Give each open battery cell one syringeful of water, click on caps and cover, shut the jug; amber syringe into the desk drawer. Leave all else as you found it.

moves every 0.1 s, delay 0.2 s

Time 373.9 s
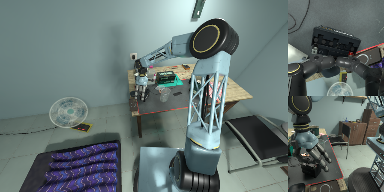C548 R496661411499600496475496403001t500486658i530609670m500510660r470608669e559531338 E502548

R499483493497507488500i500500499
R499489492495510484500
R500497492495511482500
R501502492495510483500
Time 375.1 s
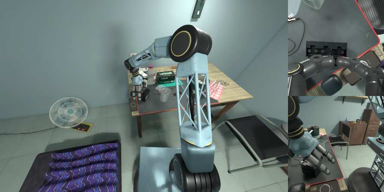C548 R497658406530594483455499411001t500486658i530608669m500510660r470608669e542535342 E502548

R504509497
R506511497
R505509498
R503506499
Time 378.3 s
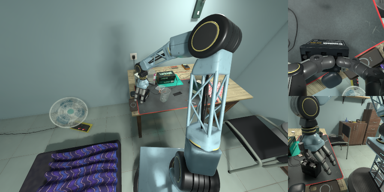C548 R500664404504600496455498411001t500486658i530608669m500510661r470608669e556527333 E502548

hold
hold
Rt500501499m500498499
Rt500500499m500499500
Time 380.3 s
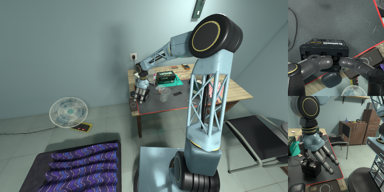C548 R500663404503600496455497411012t500481658i530625657m500516660r470622659e557527333 E502548

R496497490494500507500
R497500493
R499502497
R500503500
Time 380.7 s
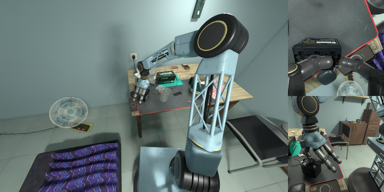C548 R498662400495599489455488411012t500481658i530625657m500516660r470622659e561527333 E502548

R501504500
R500505500
R500507500
R500508500
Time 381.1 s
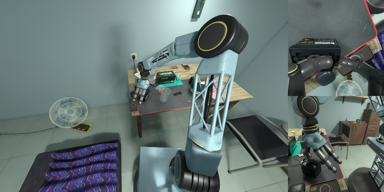C548 R498663400495599489455488411012t500481657i530625657m500516660r470622659e561528334 E502548

R500509499t500499502
hold
Rt500498503
Rt500497504
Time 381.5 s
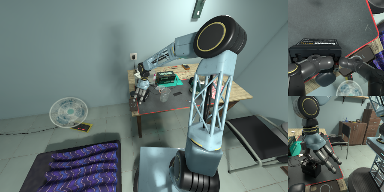C548 R498664401495599490455489411009t500483656i530625657m500516659r470622659e561528335 E502548

hold
Rt500496505m500502503
R500502499t500498502m500500501r500502498
R500493499t500499502i500497503m500498500r500499500
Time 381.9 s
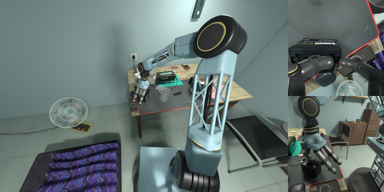C548 R498664401495599490455489411009t500483656i530625657m500516659r470622659e561528335 E502548

R500481501t500499502i500499500m500501501r500504496
R501468503i500500499r500503497
R502458507i500502498r500503497
R502449510r500503497
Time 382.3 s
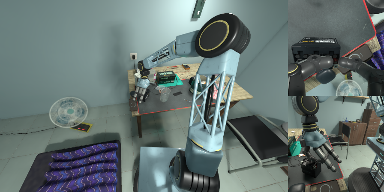C548 R498657401495599490455489411011t500482658i530623658m500516660r470620661e562526331 E502548

R504442516r500503497
R507439522r500503497
R510440529
R513443535499501500500r500503497
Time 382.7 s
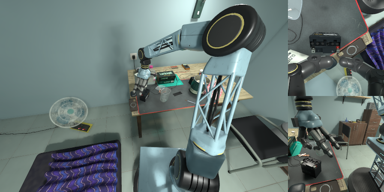C548 R500635407495599490455489411011t500482658i530625657m500516660r470617663e563521325 E502548

R517448539500502500500r500505496
R521453544500504500500
R525457546501505500500
R530462547501506499500r500505495
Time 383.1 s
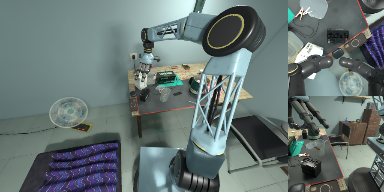C548 R507613422494599490453488412011t500482658i530625657m500516660r470619662e564524328 E502548

R537470546501507499500r500504496
R544477545501508499500r500504496
R552486541502510499500r500503497
R557495535502511499500
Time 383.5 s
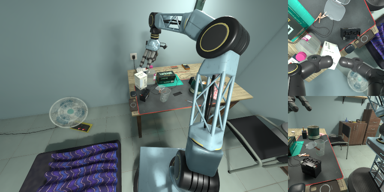C548 R521599440493599491445489417011t500482658i530625657m500516660r470620661e565531337 E502548

R561505525502511499500
R563516515502511499500r500503497
R563524504503511498500r500503497
R560530495502510498500r500503497
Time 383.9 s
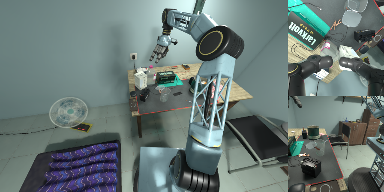C548 R545601451493600494433491426011t500482658i530625657m500516660r470619662e572536341 E502548

R556536488502509499500r500503497
R553541484502509499500
R548544480502508499500
R543546478501507499500e511490483
